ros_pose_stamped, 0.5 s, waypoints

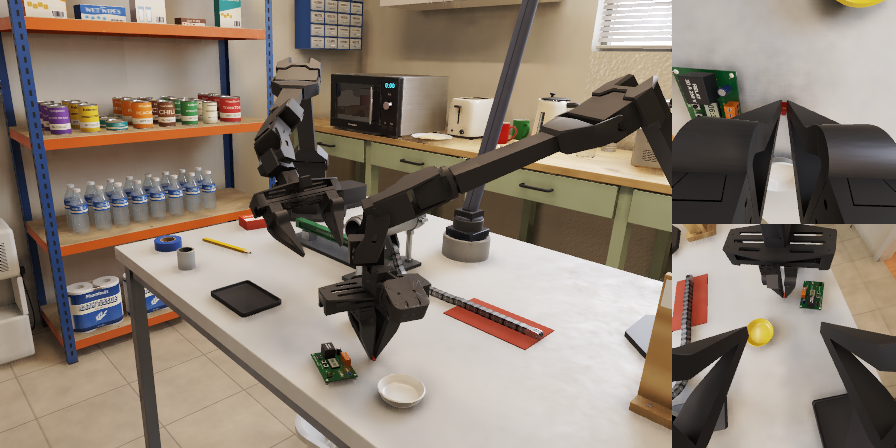R 432 23 978, 7 72 -70, 98 -16 -7, 66. L 449 162 862, -1 2 -100, -93 37 2, 5. Camera 915 603 1256, -63 -71 -31, -75 66 2
right_pose: {position: {x: 0.4323, y: 0.0226, z: 0.9784}, orientation: {x: -0.711, y: -0.585, z: -0.275, w: 0.277}}
right_gripper: {position: 0.0660}
left_pose: {position: {x: 0.4486, y: 0.1622, z: 0.8624}, orientation: {x: -0.560, y: 0.829, z: 0.012, w: 0.003}}
left_gripper: {position: 0.0046}

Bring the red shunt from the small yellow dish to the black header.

right_pose: {position: {x: 0.4323, y: 0.0226, z: 0.9784}, orientation: {x: -0.711, y: -0.586, z: -0.276, w: 0.276}}
left_pose: {position: {x: 0.4460, y: 0.1629, z: 0.8625}, orientation: {x: -0.571, y: 0.821, z: 0.015, w: 0.002}}
left_gripper: {position: 0.0196}
